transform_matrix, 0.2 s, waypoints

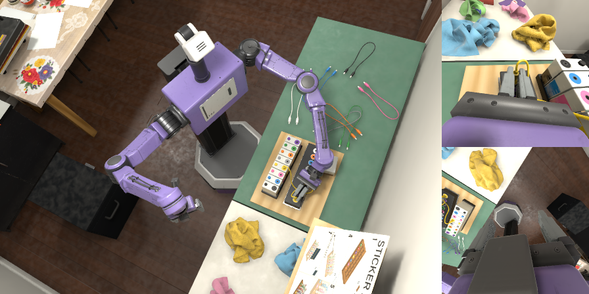R 440 -419 1210, 0 0 -100, -36 -93 0, 94. L 632 -33 900, 11 -90 -42, -99 -13 1, 12. Base. Camera 852 -337 2490, -37 13 -92, 66 73 -17
right matrix: 0.933 -0.360 0.001 0.440 -0.360 -0.933 0.001 -0.419 0.000 -0.001 -1.000 1.210; gripper: 0.094
left matrix: 0.059 -0.992 0.112 0.632 -0.417 -0.126 -0.900 -0.033 0.907 0.006 -0.422 0.900; gripper: 0.012
base: 0.000 0.000 0.000

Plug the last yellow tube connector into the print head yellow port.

right matrix: 0.933 -0.360 0.000 0.441 -0.360 -0.933 0.001 -0.419 -0.001 -0.001 -1.000 1.209
left matrix: 0.061 -0.992 0.110 0.632 -0.432 -0.126 -0.893 -0.033 0.900 0.007 -0.436 0.892; gripper: 0.000
